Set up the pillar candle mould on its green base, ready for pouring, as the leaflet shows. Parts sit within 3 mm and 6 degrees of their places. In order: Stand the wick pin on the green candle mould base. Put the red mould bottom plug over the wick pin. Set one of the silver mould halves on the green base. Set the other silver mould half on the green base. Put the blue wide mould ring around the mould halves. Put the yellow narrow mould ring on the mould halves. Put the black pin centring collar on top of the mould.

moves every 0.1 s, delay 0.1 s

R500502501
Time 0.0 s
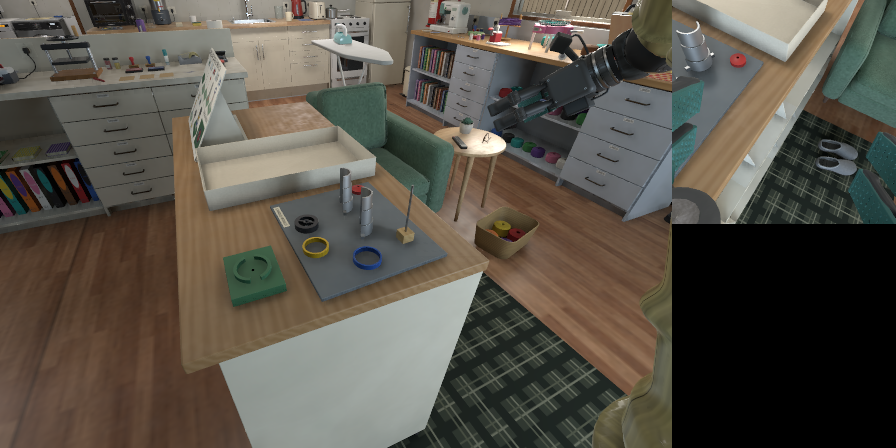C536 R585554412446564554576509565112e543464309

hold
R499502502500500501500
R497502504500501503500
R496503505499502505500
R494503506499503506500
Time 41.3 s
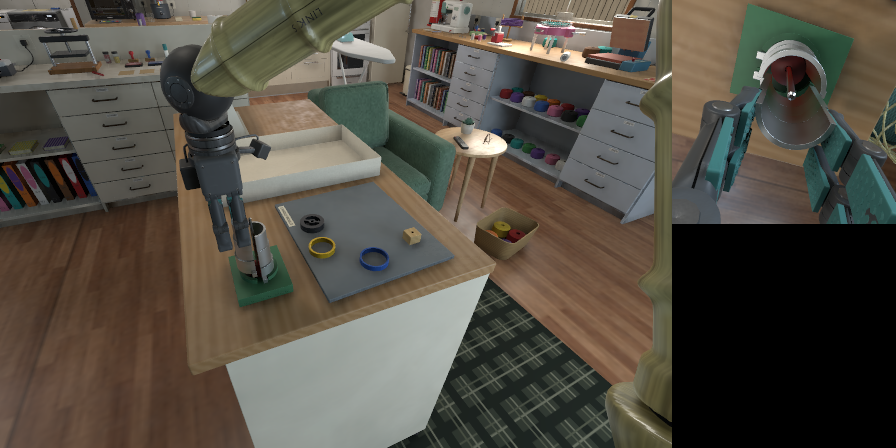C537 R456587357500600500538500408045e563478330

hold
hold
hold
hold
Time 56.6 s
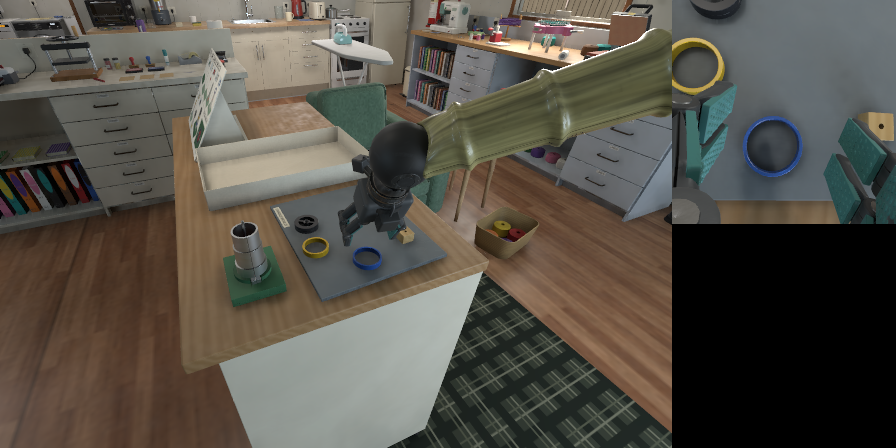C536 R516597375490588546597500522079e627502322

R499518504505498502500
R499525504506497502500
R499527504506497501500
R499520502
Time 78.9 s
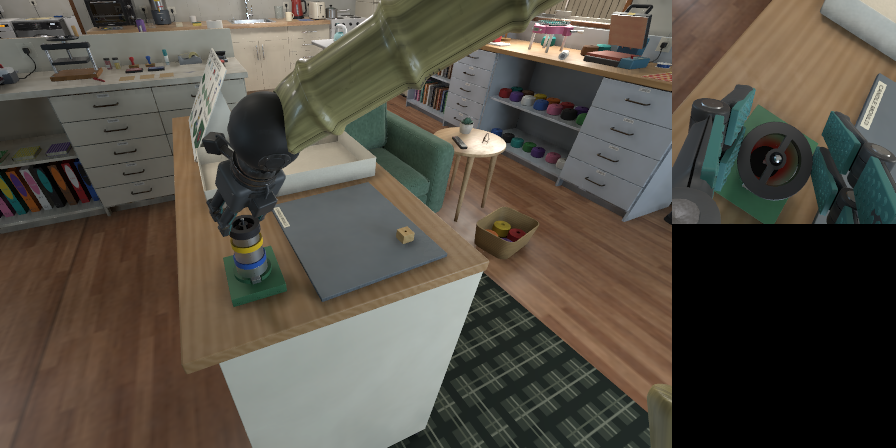C536 R458582366461580545576500565054e582479326

R500506501
R500502501
hold
hold
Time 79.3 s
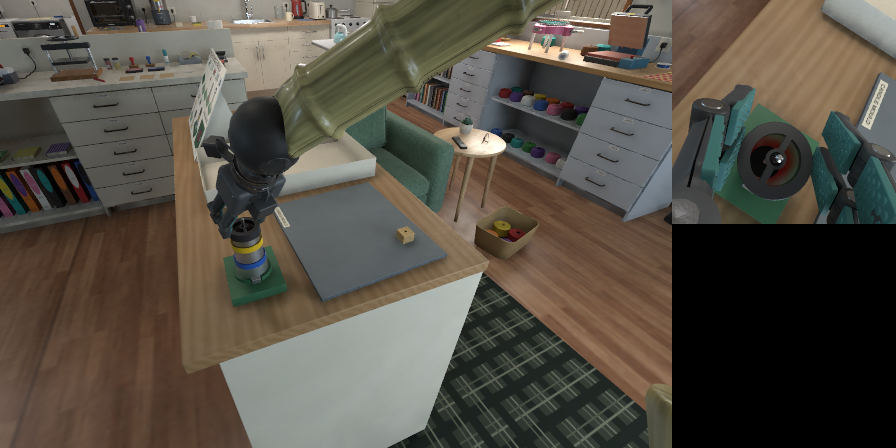C536 R458583366461580545576500565054e582479327

hold
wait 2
R500502502500500500515
hold
hold
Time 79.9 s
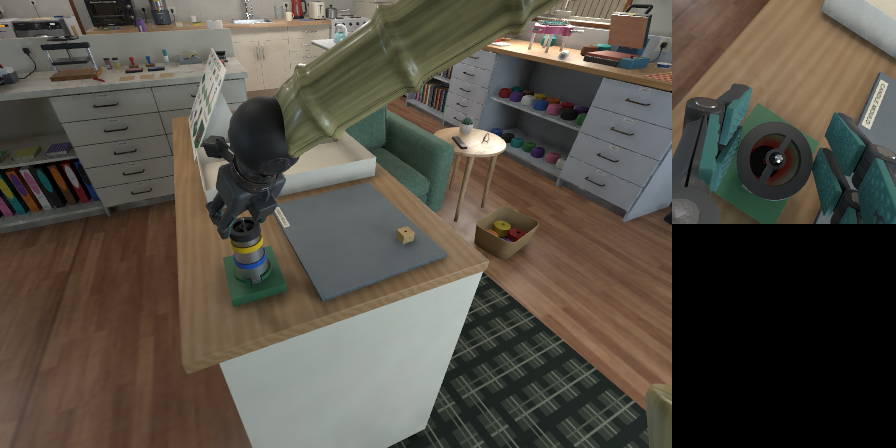C536 R458583366461580545576500565070e582479327

hold
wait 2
R500494500
R502486499500500500515
R506474494
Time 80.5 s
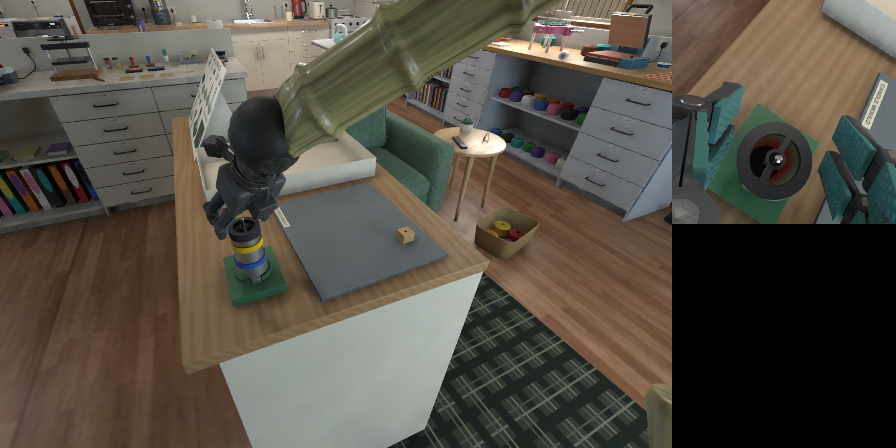C536 R458581365461580545576500565070e584478325

R511465489
R515461486
R516460484e541500475
R516460484e542507483
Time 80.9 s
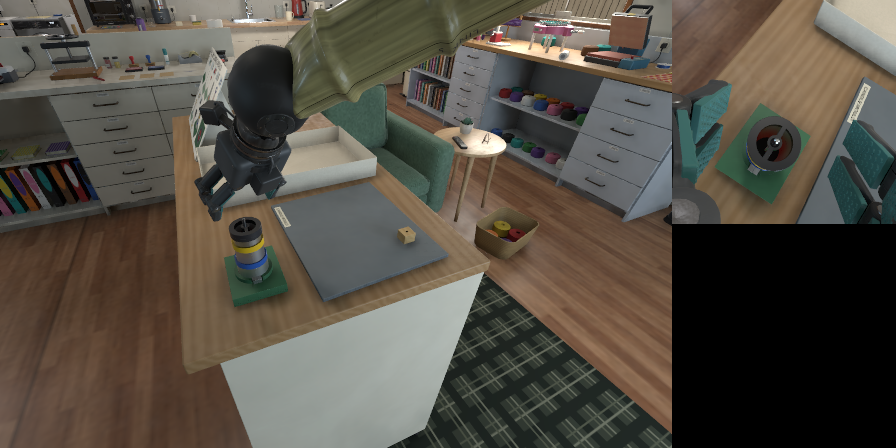C536 R463565360461580546576499565085e598478317

R515464487e537510487
R510472490499500500500e530510491
R505481494e522505490
R503489498
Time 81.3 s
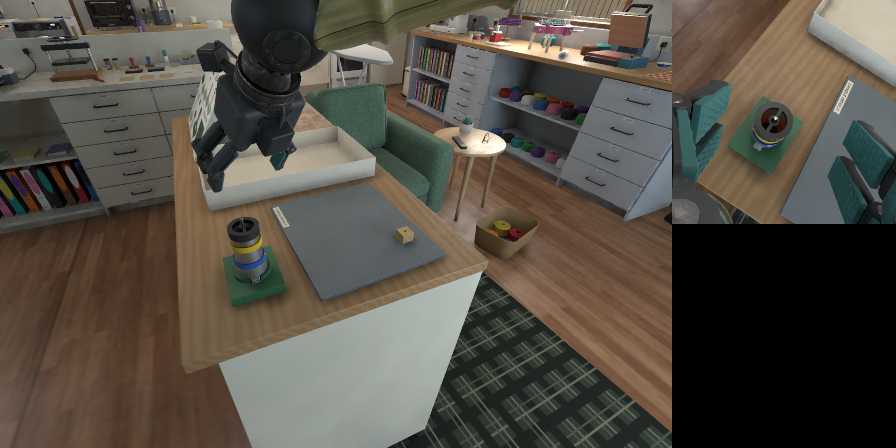C536 R468550353461580545576500565085e607484318

R502495499
hold
R500501502
hold
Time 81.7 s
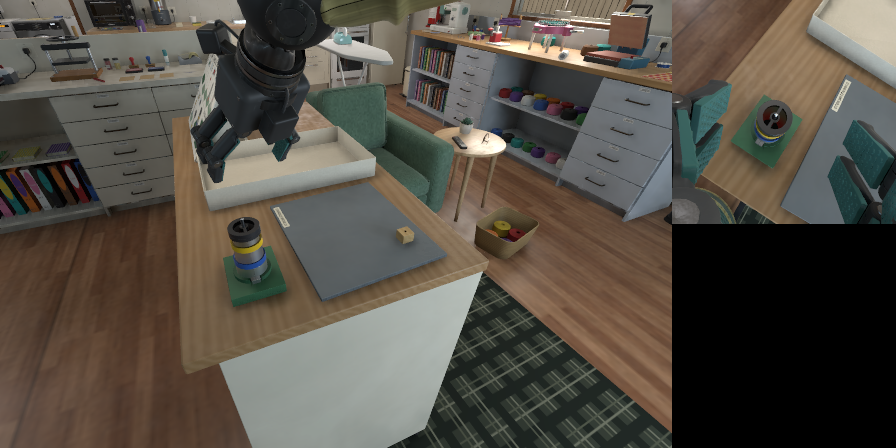C536 R469548353461580545576500565085e608484318

hold
hold
hold
hold
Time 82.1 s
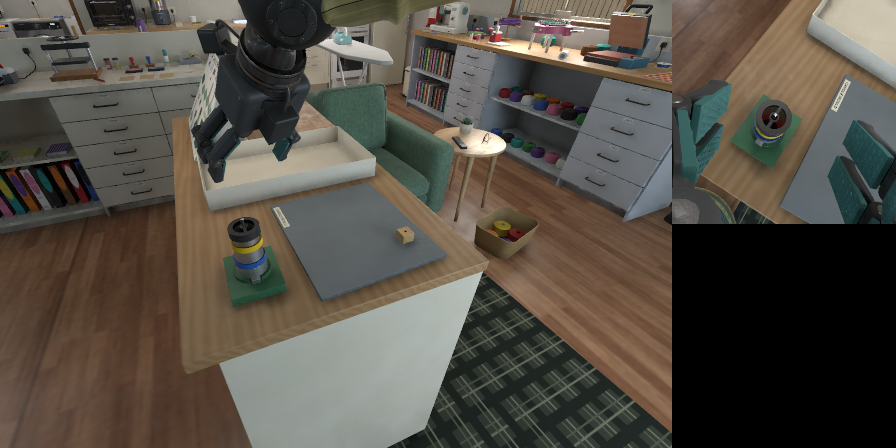C536 R469548353461580545576500565085e608484318

hold
hold
hold
hold
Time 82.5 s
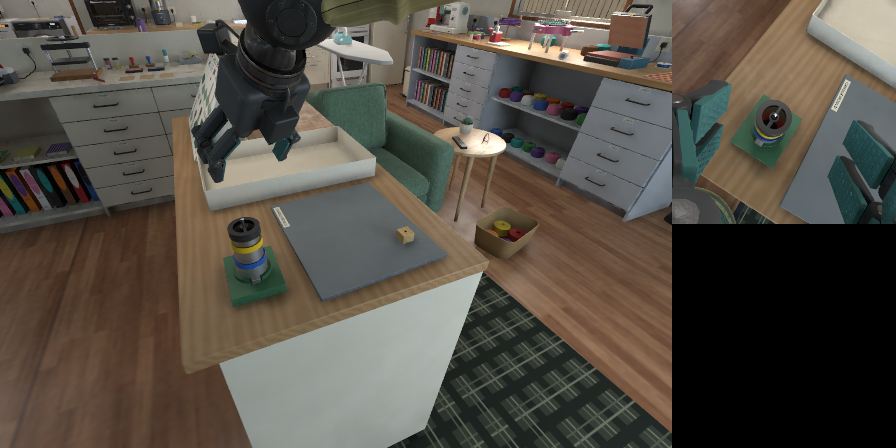C536 R469548353461580545576500565085e608484318

hold
hold
hold
hold
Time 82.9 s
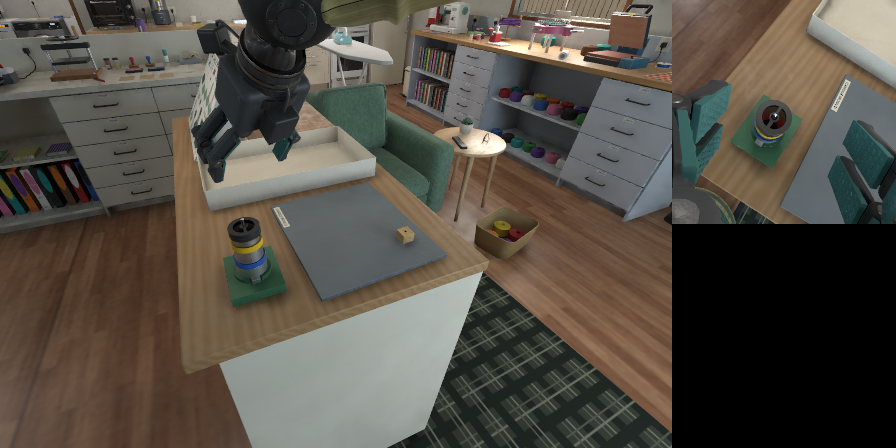C536 R469548353461580545576500565085e608484318

done
